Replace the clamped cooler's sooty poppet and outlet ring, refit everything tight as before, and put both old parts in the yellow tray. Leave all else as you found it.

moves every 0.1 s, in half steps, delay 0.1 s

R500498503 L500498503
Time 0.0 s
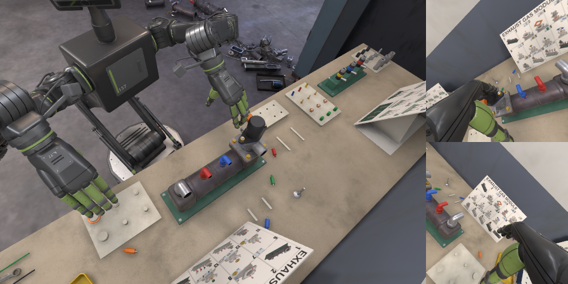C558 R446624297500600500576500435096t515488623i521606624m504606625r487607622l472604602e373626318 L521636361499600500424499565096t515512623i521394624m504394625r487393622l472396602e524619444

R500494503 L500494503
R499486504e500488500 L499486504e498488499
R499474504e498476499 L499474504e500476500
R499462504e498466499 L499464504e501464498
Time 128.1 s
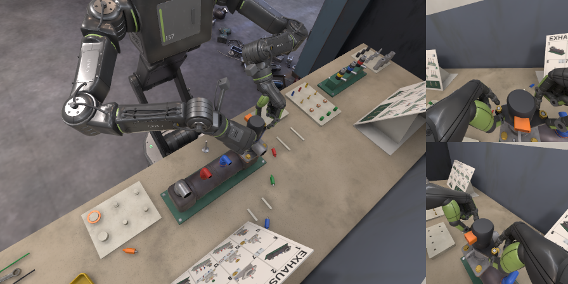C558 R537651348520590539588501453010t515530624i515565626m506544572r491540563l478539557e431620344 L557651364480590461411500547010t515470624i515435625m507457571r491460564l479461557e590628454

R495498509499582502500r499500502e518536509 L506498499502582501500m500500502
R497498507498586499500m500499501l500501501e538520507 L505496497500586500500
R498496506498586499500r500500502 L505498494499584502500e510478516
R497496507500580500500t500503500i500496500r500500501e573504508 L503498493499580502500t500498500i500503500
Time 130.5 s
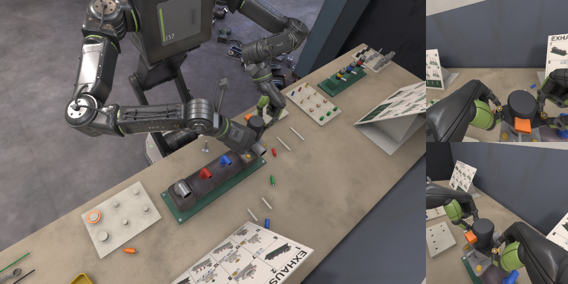C558 R537651348518590540591500459003t515534624i516558625m507545564r490542557l479541552e432622344 L557651365482590460409500541003t515466624i516441625m507456565r490458558l478459552e590627453

hold
R499496504
hold
hold
Rt501503499i501497499 Lt501497499i500503499
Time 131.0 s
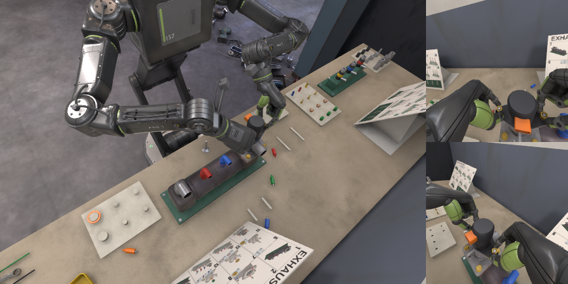C558 R537651348518590540591500459003t515534624i516558625m507545564r490542557l479541552e432622344 L557651365482590460409500542003t515466624i516441625m507456565r490458558l478459552e590627453

Rt501500500i500499500 Lt500499500i500499500
Rt500498500i500502500 Lt500502500i500498500
Rt500496500i499504500 Lt500504500i500496500
Rt500496500 Lt500504500
Lm500500501r500500501l500500501
Ri500502500m500501503r500499504l500500502 L499498502i499499500m500501505r500500502l500501504
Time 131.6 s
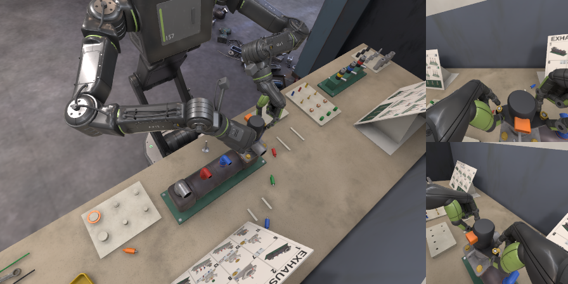C558 R537651348518590540591500459009t515530624i515563625m507545564r490542557l479541552e432622344 L557651365482590460409500542009t514470624i516437625m507456565r490458558l478459552e590627453

Rm500499507l500500503 Li499499500m500500504r500503504
R496500502499518502500m500499505l500499503 L500498500500516500500m500500503r500503504l500501502
R493500505499548502500r500500502l500499502 L503500500502548501500t501501500m499500502r500502503l500500502
R494498508500570500500m499500502r500500502l501498504e489504501 L506500499503572500500m499500502r500500502
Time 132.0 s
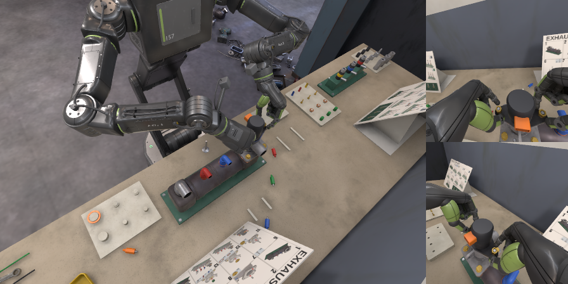C558 R537651348524590536583501444010t515529624i515565625m507544570r490541561l478541555e430622344 L557651364475590464417499556010t515471624i515435626m507456569r490461562l478460556e592626457

R495498509500580500500e510512503 L506498499500582500500m500500502r500500502
R497498507500586500500m500500502r499500502 L505498497500586500500m500500502r500499503l501501503
R498498506500584500500m500500502r499500502l500500502 L505498497499582502500m500500502e512474517
R498498506500580500500t500501500i500499500m500500503r500499503 L505498494499578502500t500499500i500502500m500500503
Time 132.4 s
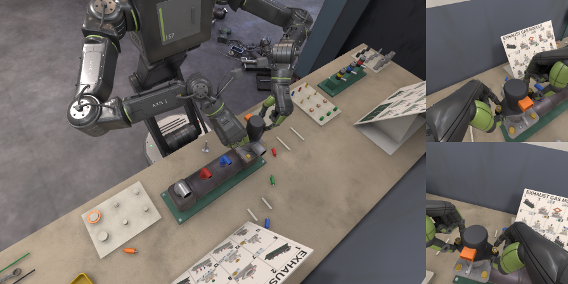C558 R537651349541590516535500406010t515529624i515565626m506544572r490541564l479539559e436624345 L557651364459590486465499594011t515471624i515435626m506457571r490461565l479461559e595622465

R496498505499558502500t500504500i500495500 L503496497497556500500t500495500i501505500m500500503
R496498505499526502500 L497496497497526500500i501506500
Rt500504500i500495500 Li500505500
Ri500497499 L496498502i500502499
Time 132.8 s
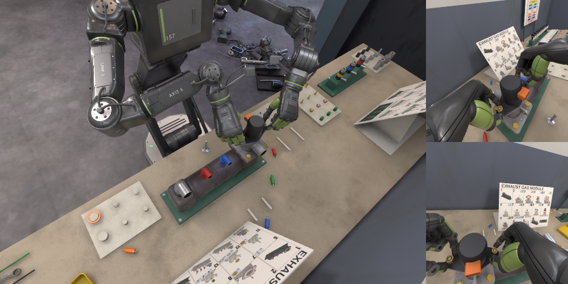C558 R537651349544590504510500400005t515533624i515561626m506544574r490540566l479539560e443626346 L558651364456590496490500600005t515468624i516440626m506457574r490460566l479461560e595621463

R497498503500500500500t500505499i501493498m500500498r500500498l500500498 L496498502500500500500t501494498i501506498m500500497r500499498l500500498
R499498502t500505498i501492497m500500497r500500497 Lt501494498r500500497
R500498500500480500500t500506498i501492498m500500497l501500497 L499498504500480500500t501493498i501507498m500500497l501500497
R500498497502448501500m500500497r500500497 L497498507500450500500m500500497r500500497e498520512
